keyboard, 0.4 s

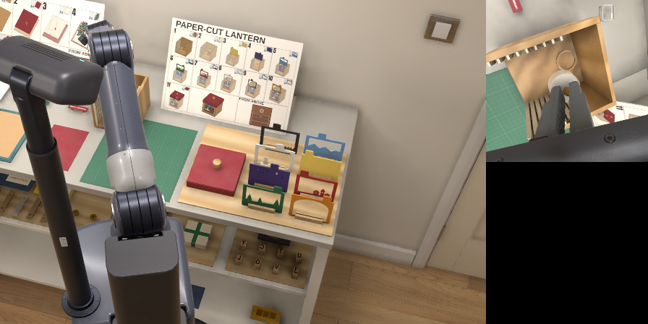R -313 1405 1552, 6 95 31, 23 -31 92, 8. Base. Camera 1583, 4 75 66, 100 -5 0

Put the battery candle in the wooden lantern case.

> d13 f63 w23 x1
